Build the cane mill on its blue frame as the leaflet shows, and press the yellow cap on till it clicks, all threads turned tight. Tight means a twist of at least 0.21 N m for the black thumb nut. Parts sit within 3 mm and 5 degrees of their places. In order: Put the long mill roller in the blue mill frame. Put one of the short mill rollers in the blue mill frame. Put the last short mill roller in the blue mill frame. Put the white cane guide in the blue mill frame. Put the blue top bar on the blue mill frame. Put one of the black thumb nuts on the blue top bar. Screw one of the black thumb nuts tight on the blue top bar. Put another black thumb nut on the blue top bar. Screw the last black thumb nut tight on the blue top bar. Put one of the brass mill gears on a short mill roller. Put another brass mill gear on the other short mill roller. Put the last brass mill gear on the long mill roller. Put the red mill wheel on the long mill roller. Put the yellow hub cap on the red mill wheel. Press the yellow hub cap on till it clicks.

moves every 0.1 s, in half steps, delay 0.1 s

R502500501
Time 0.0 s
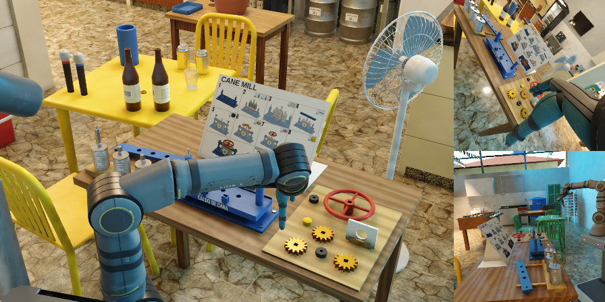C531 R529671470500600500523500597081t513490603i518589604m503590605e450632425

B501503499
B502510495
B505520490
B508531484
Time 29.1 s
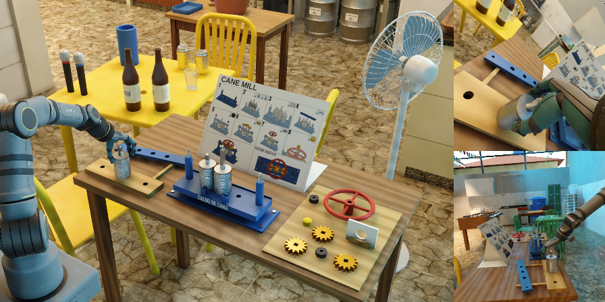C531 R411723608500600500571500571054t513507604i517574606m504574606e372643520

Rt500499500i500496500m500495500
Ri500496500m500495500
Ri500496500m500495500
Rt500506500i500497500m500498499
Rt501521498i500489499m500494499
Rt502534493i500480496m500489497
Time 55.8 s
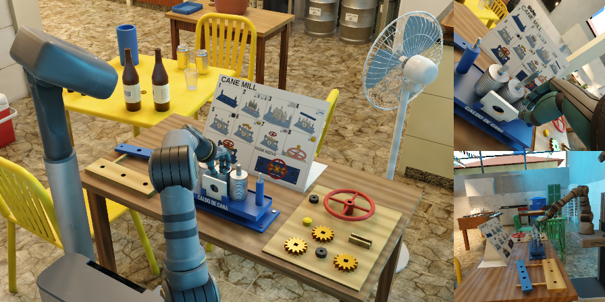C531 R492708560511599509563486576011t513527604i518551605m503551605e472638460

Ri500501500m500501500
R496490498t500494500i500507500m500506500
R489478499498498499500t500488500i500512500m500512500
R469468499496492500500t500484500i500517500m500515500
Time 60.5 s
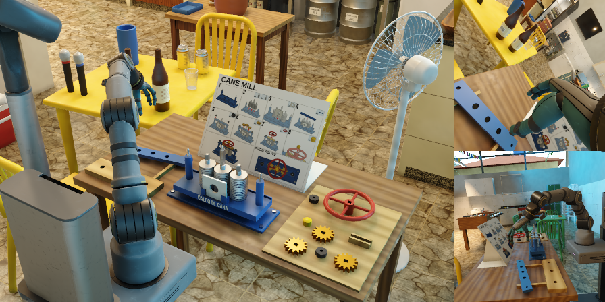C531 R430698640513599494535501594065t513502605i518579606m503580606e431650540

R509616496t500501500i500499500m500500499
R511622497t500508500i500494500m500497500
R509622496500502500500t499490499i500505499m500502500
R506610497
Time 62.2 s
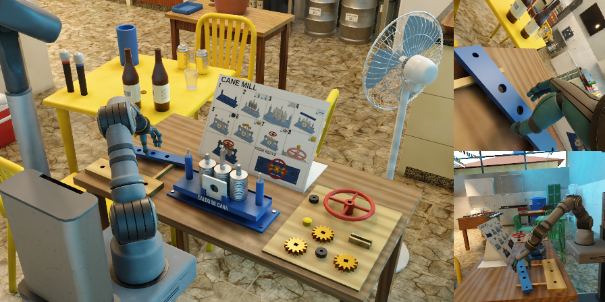C531 R432737640513599494535501594057t513505604i518575606m503573605e427658546

Ri500496500m500495500
Rt500504500i500496500m500495500
Rt500504500i500496500m500495500
Rt500504500i500496500m500495500
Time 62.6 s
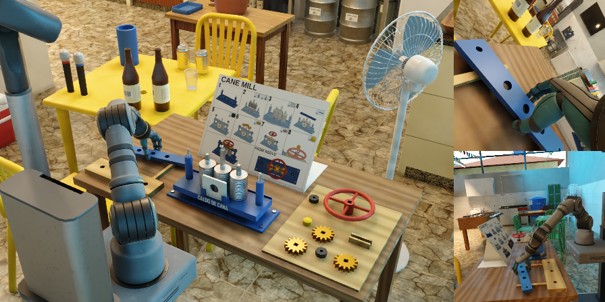C531 R432740640513599494535501594046t513510605i518570606m503567606e426659546

Rt500504500i500495500m500495500
Rt499500500i500495500m500500499
Rt500499500i500495500
Rt501513498i500492498m500494498
Rt502527494i499484497m500489498
R501498498t503537488i499477493m500486497
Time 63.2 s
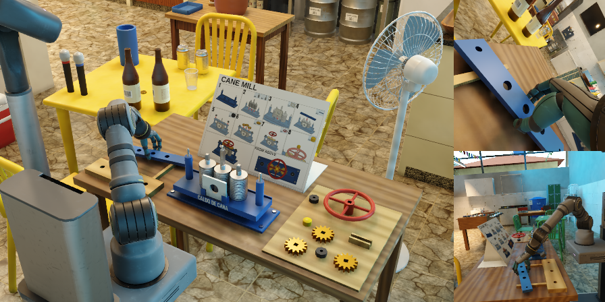C531 R432740640513599494535501594038t513513604i518564605m503564605e426659546

Rt503535488
Rt503536488i500475493m501485496
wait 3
R505480496
R513460489
R533438477502502501500
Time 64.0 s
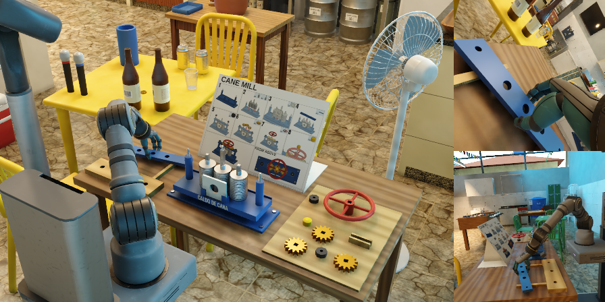C531 R432740639513599494536501593038t513513605i519563605m504564605e427658546

R554418463
R573406448500504500500
R584404438500506500500
R593406431500508500500
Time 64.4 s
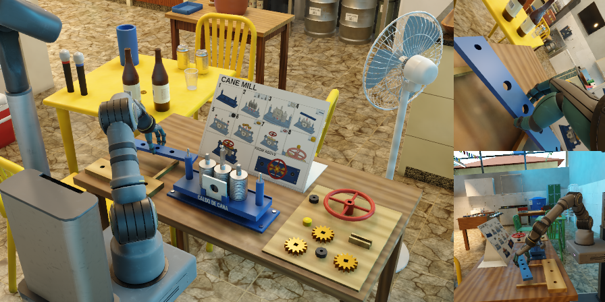C531 R440728634513599495537500593038t513513605i519563605m504564606e432648537

R594408429500508500500
R596410429500508500500
R595410430
R596410429498506499500
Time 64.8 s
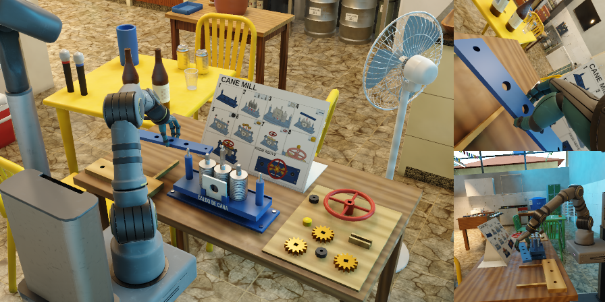C531 R455715623512599494541500591038t513513605i519563605m504564606e438639525

R596410429498506499500
R596412429500508500500t504537487i498477493
R595412428500508500500
R593414427500508500500
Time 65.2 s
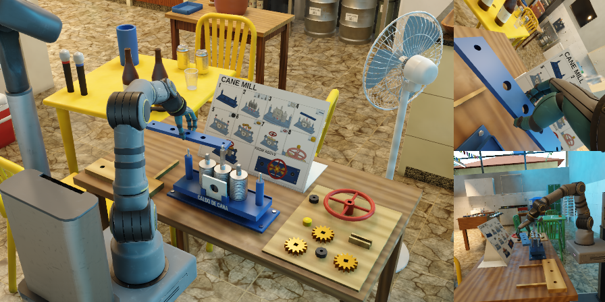C531 R470702611512599494544500590038t513513605i519563605m504564606e442634513

R593416422500508500500
R589420416500508500500
R585428407498508499500
R573442396498508499500
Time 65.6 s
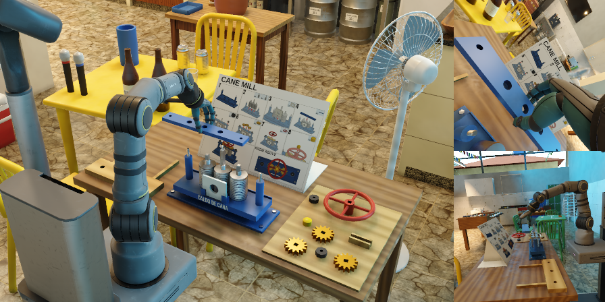C531 R484690599512599494547500588038t514513605i518563605m504563606e444632502

R559460389
R543484392500506500500
R529504407500506500500
R518518435
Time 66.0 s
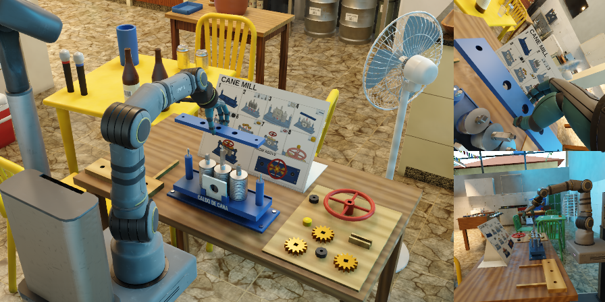C531 R493685582512599493551500586038t514513605i518563605m504563606e443632488

R509524462
R505518482
hold
hold
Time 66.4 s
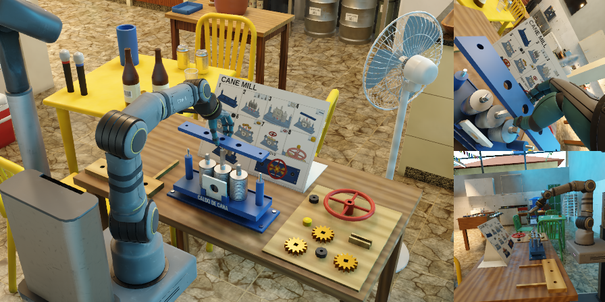C531 R494689575512599493552500585038t514513605i518563605m504563606e443633485

hold
hold
R501498503498498499500
R503504504495498497500
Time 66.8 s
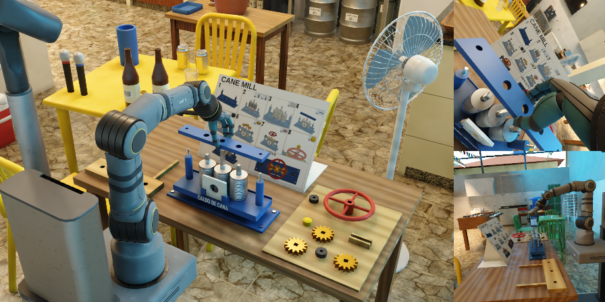C531 R494689575512599492552500585038t514513605i518563605m504563606e443633485

R503512504t502537487m500486495
R501522503
R500530500
R500538500
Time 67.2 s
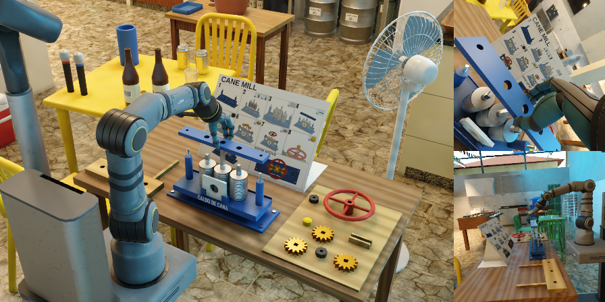C531 R495692575513599490551502586038t514513605i518563605m504563605e443633487

R500542500
R500542500
R500530500
hold
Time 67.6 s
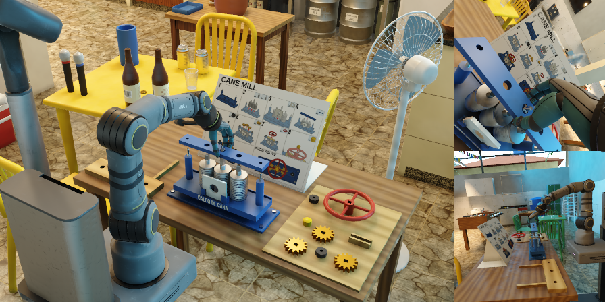C531 R494699575513599490551502586038t514513605i518563605m504563605e443632489

hold
hold
hold
R501496498
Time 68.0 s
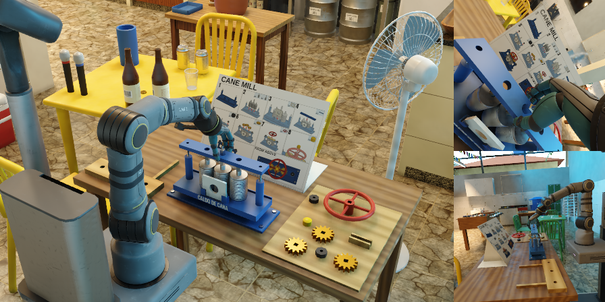C531 R494701575513599490551502586038t514513605i518563605m504563605e443632489

R501498498t501537487
R501502498
R501506498
R501508498
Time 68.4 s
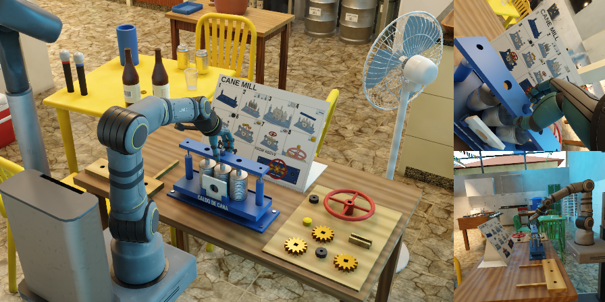C531 R495702575513599490551502586038t513513605i518563605m504563605e443632489

R501510498
R500510500
R500510500
R500514500
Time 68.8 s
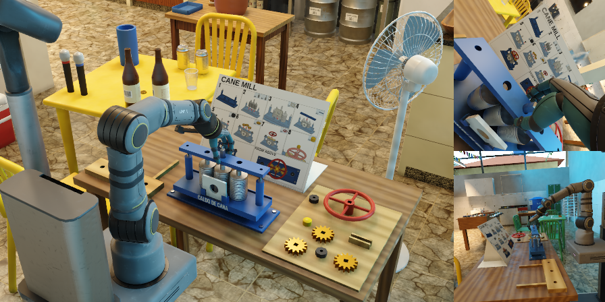C531 R495703575513599491551501586038t513513605i518563605m504563605e443632489

R502518501
R502496501500500500500
hold
hold
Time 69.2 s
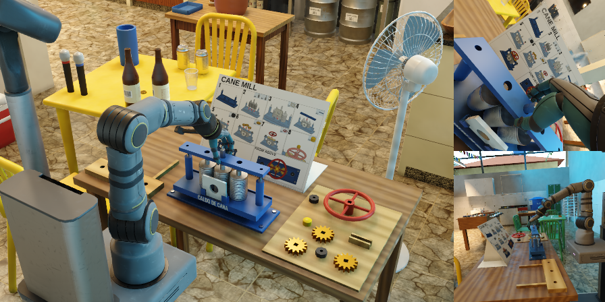C531 R494703575514599491551501586038t512513605i518563605m504563605e443632490

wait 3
R501496498
R501490498499500502500
R501484498
hold
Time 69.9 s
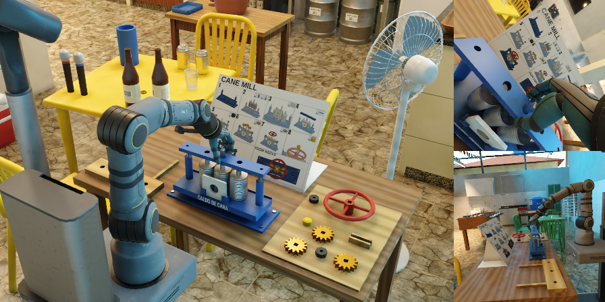C531 R495703575513599490551502586038t512513605i518563605m504563605e443632489

R502484501
hold
hold
hold
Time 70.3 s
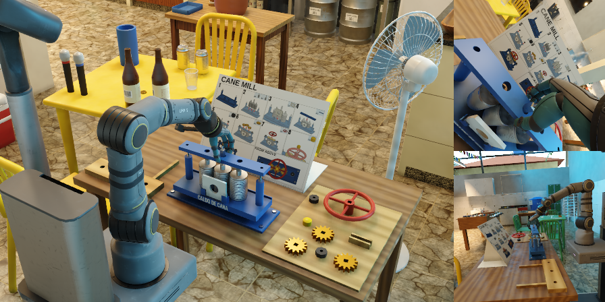C531 R495702575513599490551502586038t512513605i518563605m504563605e443632489

R500492500t504537487m500485495
R499492502501504498500
R499490502501506498500
hold
R499492502502504501500
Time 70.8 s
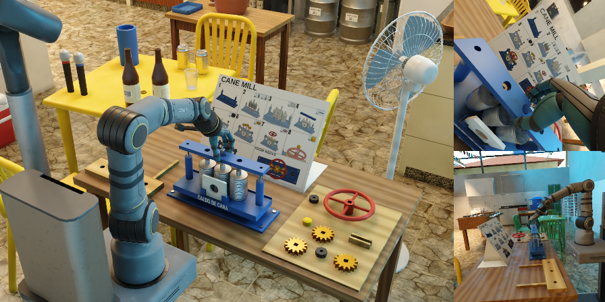C531 R495702575513599490553501585038t513513605i518563605m504563605e443632489

hold
hold
hold
hold
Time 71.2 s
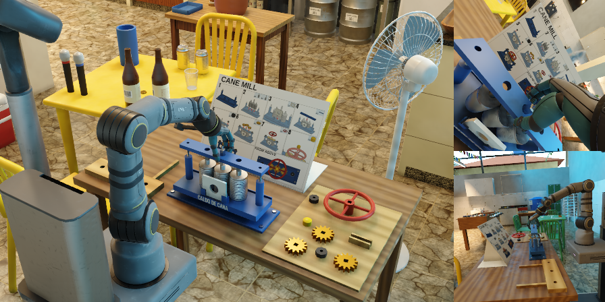C531 R494701576513599491554501584038t513513605i518563605m504563605e443632489

hold
hold
hold
hold
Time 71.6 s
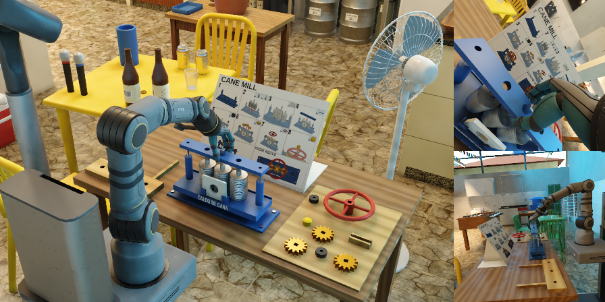C531 R494701576513599491554501584038t513513605i518563605m504563605e443632489

hold
R501496498
R501498498499498502500
R502502496
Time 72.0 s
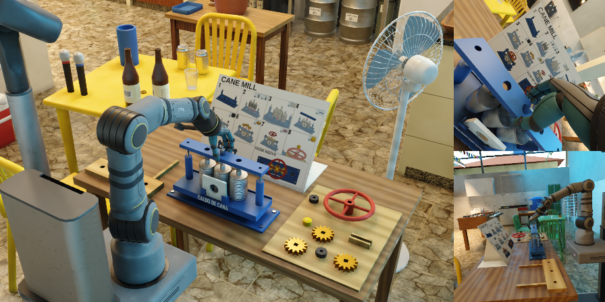C531 R494702576513599491554501584038t513513605i518563605m504563605e443632489

R501506498
R501508498500498500500
R500508500
R500508500
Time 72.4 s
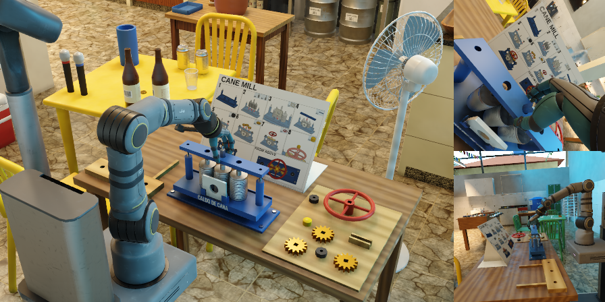C531 R494703575512599491553501585038t513513605i518563605m504563605e443632489

R500510500
R500510500
R500510500
R500510500
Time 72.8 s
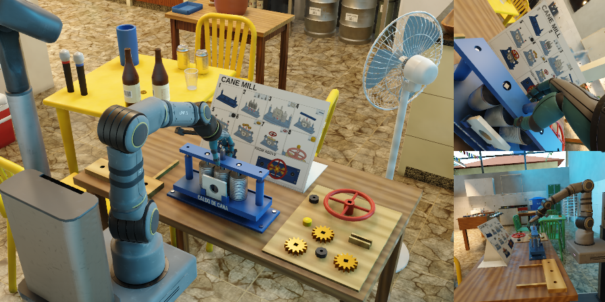C531 R494706575512599491553501585038t513513605i518563605m504563605e443632490

R500510500
R500510500
R500508500
R500508500
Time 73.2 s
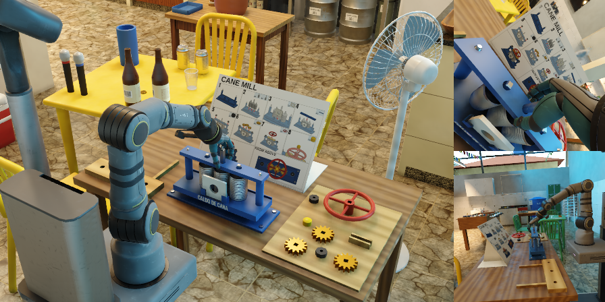C531 R494708575512599491553501585038t513513605i518563605m504563605e443632491

R500508500
R501506498
hold
hold
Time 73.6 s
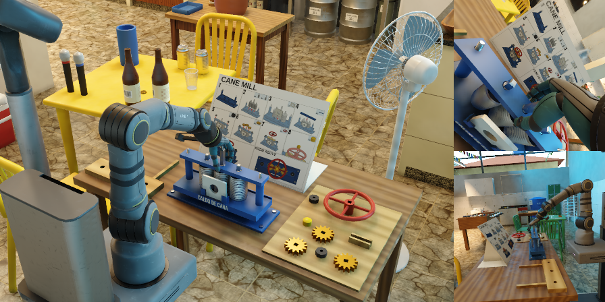C531 R494710575512599491553501585038t513513605i518563605m504563605e443632492

hold
R500502500t502527493i499484497m500489497
Rt500508499i500495499m500497499
R500500500500498500500t500499500i500501500m500501500
Rt500499500i500501500m500501500
Rt500498500i500502500m500502500
Rt500498500i500502500m500502500
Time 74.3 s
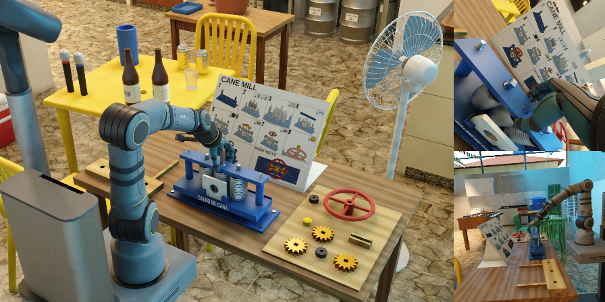C531 R494710575513599491552501585043t513510605i518566606m504566605e443632492

R502498501t500494500i500506500m500506500
R502492501500502500500t500493500i500508500m500508500
R503474499t500496500i500506500m500506500
R501454498i500502500m500502500
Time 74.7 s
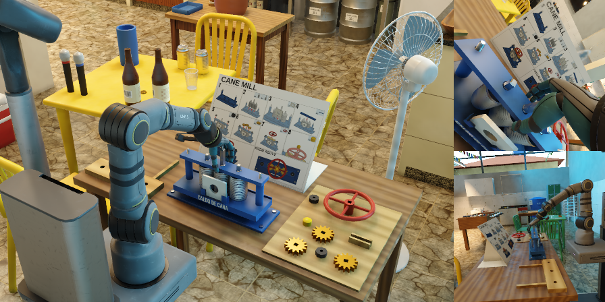C531 R494709575513599491552501585056t513505605i518573606m504573605e443632492

R501430498t500501500
R504412500
R524396501499498502500
R549390501501494503500
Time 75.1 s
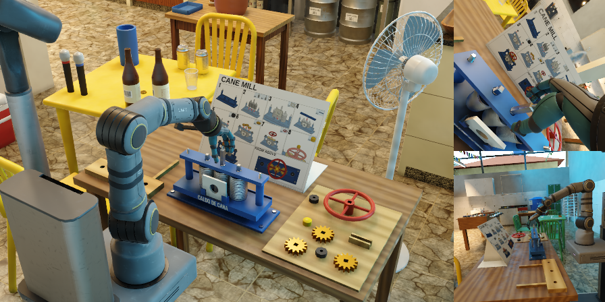C531 R495697575513599491553501585055t513505605i518573606m504573605e443632488

R584402499502488505500
R612424498503484508500
R632446497503482508500
R643462499503482506500
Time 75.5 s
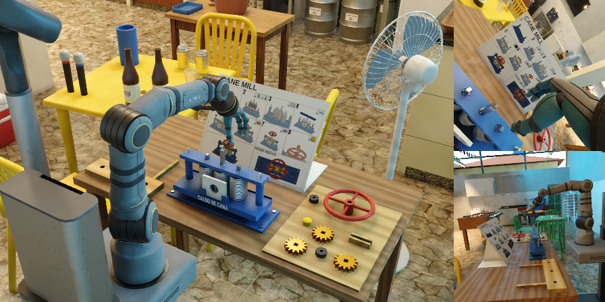C531 R510683575509599493547502588055t513505605i518573606m504572605e446632494

R647480500504480505500
R647500500506480505500
R644526501506480505500
R640546501506480505500
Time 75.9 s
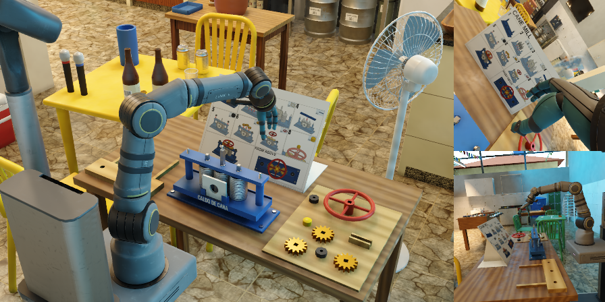C531 R532682574505600495537502593055t513505605i518573606m504572605e454636514

R633566500506482505500
R627580499505482507500
R621590498505484507500
R612598498503486506500
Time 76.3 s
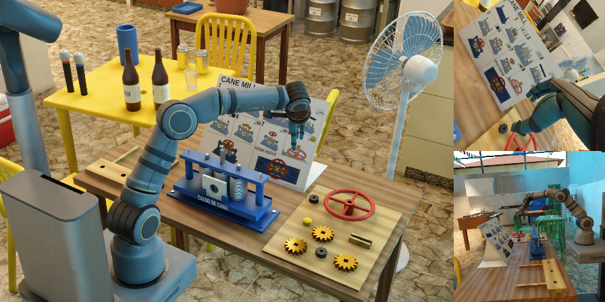C531 R553693574502600498528502596055t513505605i518573606m504572605e473648525

R590612497504490505500
R562626499504492502500
R534636500
R514636499
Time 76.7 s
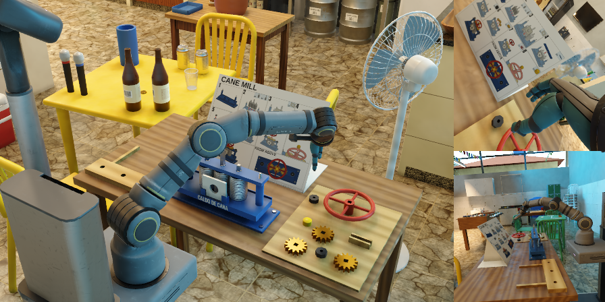C531 R565712574500600500522500597055t513505605i518573606m504572605e487661526

R504622500e511530517
R501604498
R500580500
R500558500
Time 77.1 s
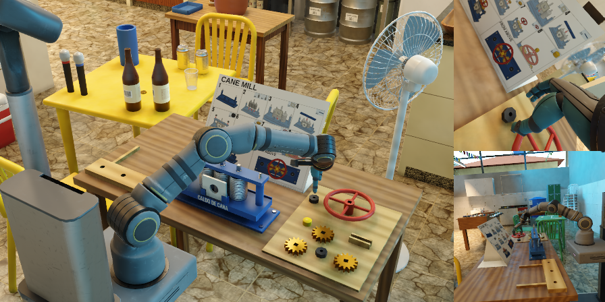C531 R565730573500600500522500598055t513505605i518573606m504572605e488666528

R498534499
hold
hold
R500500500
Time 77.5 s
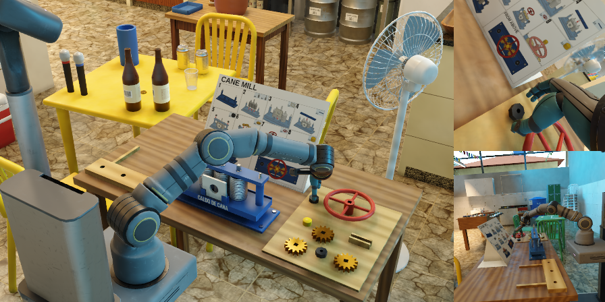C531 R565734573500600500522500597055t513505605i518573606m504572605e489667528

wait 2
Ri499501500
Rt500497500i498505500m500490497
Rt500491500i497511500m500474484
Rt500486499i496514499m501468469
Rt500487498i496511498m502475466
Rm501488475
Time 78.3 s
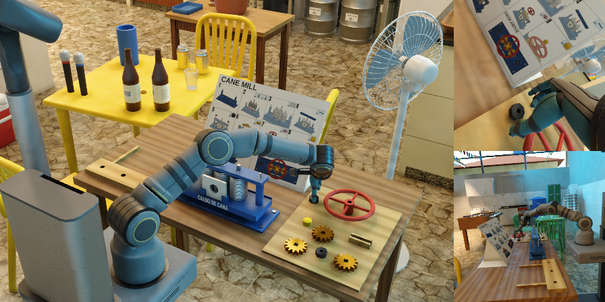C531 R565734573500600500522500597057t513495605i515586605m504543584e489667528

Ri499502499
Rm500498494
Rm500500495
hold
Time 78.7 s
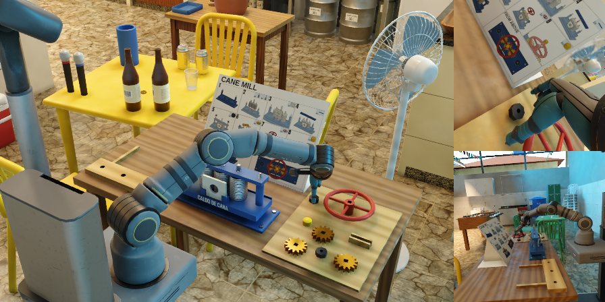C531 R565734573500600500522500597059t513490603i513587605m505536565e489667528

hold
R499512502t500510502i500495501
R499524502t500516502i500489501
R499532502t500516501i500488500
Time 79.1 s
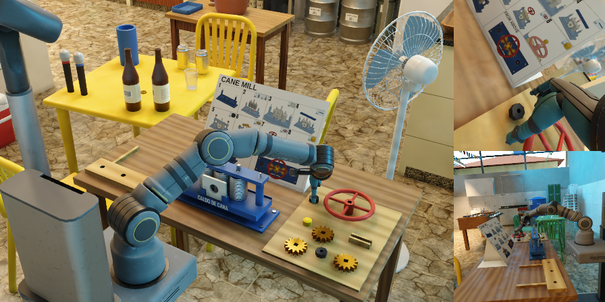C531 R565736574500600500522500597049t513497605i513581606m505537562e489667529

R500532500t500512500
R500524500t500510500i500493499
Ri500490500
R500504500t500505500i500495500
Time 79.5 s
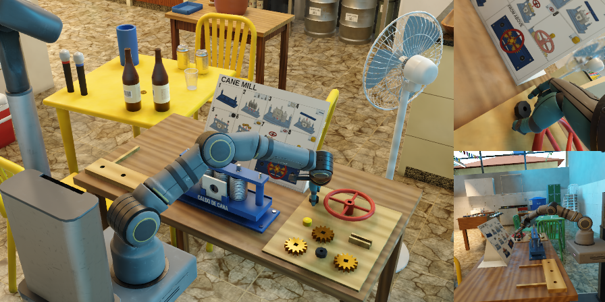C531 R565740574500600500522500597030t513511605i513569605m505537562e490669529

Rt500503500i500495500
Rt500503500
Rt500506499i500491499
Rt500501500i500499500
hold
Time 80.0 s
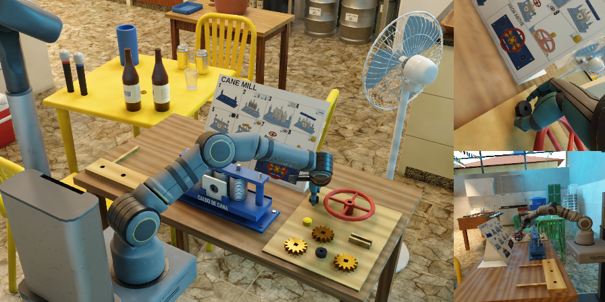C531 R565740574500600500522500597021t513516604i513562605m505537562e490669529

R497498501
hold
hold
hold
